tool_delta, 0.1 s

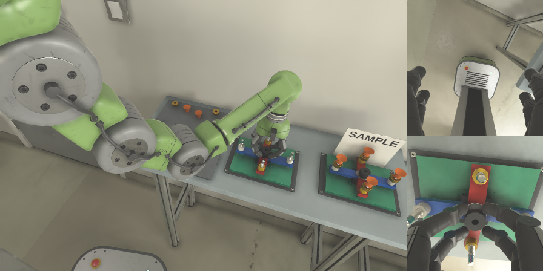R 203 654 531, 0 100 -1, 98 0 -21, 18, tips 19 -17 147, 18 17 147, -18 17 146, -18 -17 147. L -432 552 645, 0 100 0, 100 0 2, 126, tips 18 74 147, 18 -74 147, -18 -74 147, -18 74 147. Base. Camera 721, 0 74 67, 100 0 0

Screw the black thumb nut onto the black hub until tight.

R500500500500500465501t500499500i500500500m500501500r500500500 L500500500
